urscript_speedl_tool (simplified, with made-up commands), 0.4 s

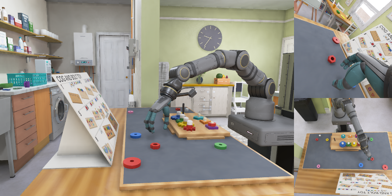R 42 204 668, 0 100 -1, -82 0 -57, 45, tips 12 10 104, 17 68 106, 3 68 105. Base. Camera 265, 0 14 99, 100 -1 0

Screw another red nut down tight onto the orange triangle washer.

speedl(in_tool([0.003, 0.004, 0.003, 0.00, 0.00, 0.00]), a=5)
rq_move(111)
set_thumb([0.000, 0.000, 0.000])
set_index([0.000, 0.000, 0.000])
set_middle([0.000, 0.000, 0.000])
set_base([0.040, 0.151, 0.000])
